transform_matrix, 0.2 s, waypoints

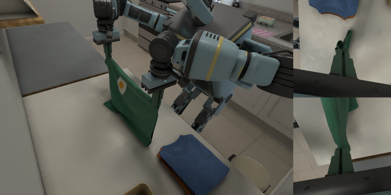R 503 -202 216, -1 1 -100, 100 -2 -1, 4. L 504 191 214, 0 1 -100, 100 -1 0, 4. Base. Camera 816 536 626, -47 -61 -65, -82 57 6
right matrix: 0.016 1.000 -0.013 0.503 1.000 -0.016 0.014 -0.202 0.014 -0.013 -1.000 0.216; gripper: 0.004
left matrix: 0.010 1.000 0.004 0.504 1.000 -0.010 0.006 0.191 0.006 0.004 -1.000 0.214; gripper: 0.004
base: 0.000 0.000 0.000

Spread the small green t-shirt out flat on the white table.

right matrix: 0.015 1.000 -0.014 0.503 1.000 -0.014 0.012 -0.202 0.012 -0.014 -1.000 0.252
left matrix: 0.010 1.000 0.004 0.503 1.000 -0.010 0.008 0.192 0.008 0.004 -1.000 0.250
